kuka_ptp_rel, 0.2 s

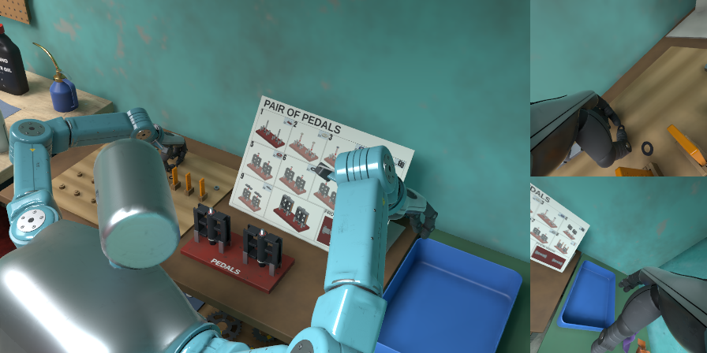R joints 26 134 26 106 120 -80 44, 421 -340 361, 0 0 -100, 97 -26 0, 96, tips 15 -12 123, 21 106 124, 4 106 125. L joints 116 65 -115 83 76 -45 36, 632 460 5, 1 0 -100, -99 -17 -1, 3, tips 18 -33 107, 18 -58 108, 7 -44 67. Torso joints 187. Base. Camera -293 -671 1067, 61 52 -60, 66 -75 1

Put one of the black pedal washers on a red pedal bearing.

L: PTP_REL {A1 0.09, A2 0.04, A3 0.05, A4 0.01, A5 0.07, A6 -0.11, A7 -0.10}
L: GRIP(0.3)
L: SET_middle({middle_x 0.0, middle_y 0.0, middle_z -1.5})
